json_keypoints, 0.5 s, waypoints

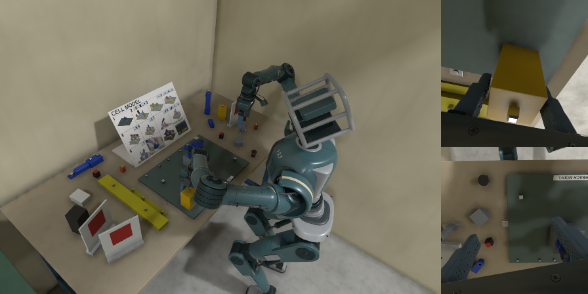R 334 -155 268, 0 0 -100, 3 100 0, 99. L 432 229 68, 7 28 -96, -97 25 0, 62. Base. Camera 100 920 1029, 22 -72 -65, -93 -37 9
{"right": {"points": [333.9, -155.4, 387.9, 331.8, -214.3, 267.7, 335.9, -95.8, 268.0]}, "left": {"points": [423.7, 194.9, 182.5, 392.5, 239.1, 67.8, 472.2, 218.7, 67.7]}, "base": [0.0, 0.0, 0.000]}

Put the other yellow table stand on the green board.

{"right": {"points": [399.8, -256.6, 370.1, 382.7, -302.6, 250.1, 416.8, -210.7, 250.0]}, "left": {"points": [423.6, 195.8, 222.2, 386.2, 241.4, 107.4, 478.1, 217.9, 107.3]}}
